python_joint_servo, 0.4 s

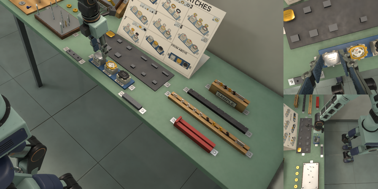R joints -17 31 -10 115 9 23 1, 519 72 890, 20 1 -98, 1 -100 -1, 43. Torso joints 370. Base. Camera -3 -536 1616, 51 36 -78, 67 -73 11
arm.servo_j([-0.303, 0.549, -0.172, 2.007, 0.164, 0.398, 0.012])
arm.gripper.move(0.043)
torso.move(0.370)
base.move(0.000, 0.000, 0.000)

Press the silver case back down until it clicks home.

arm.servo_j([-0.300, 0.561, -0.169, 1.997, 0.166, 0.397, 0.011])
arm.gripper.move(0.014)
